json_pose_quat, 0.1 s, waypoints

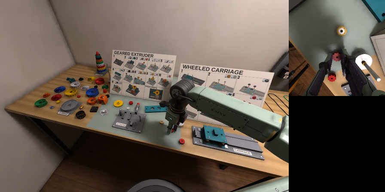R 584 -34 26, -1 0 -100, 87 -50 -1, 22. Base. Camera 238 21 523, 73 18 -65, 24 -97 0
{"arm": {"position": [0.584, -0.034, 0.026], "rotation": [0.002, -0.865, -0.502, 0.002], "gripper": 0.022}, "base": [0.000, 0.000, 0.000]}

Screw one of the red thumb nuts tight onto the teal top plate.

{"arm": {"position": [0.586, -0.044, 0.076], "rotation": [0.002, -0.865, -0.502, 0.001], "gripper": 0.017}, "base": [0.000, 0.001, 0.000]}
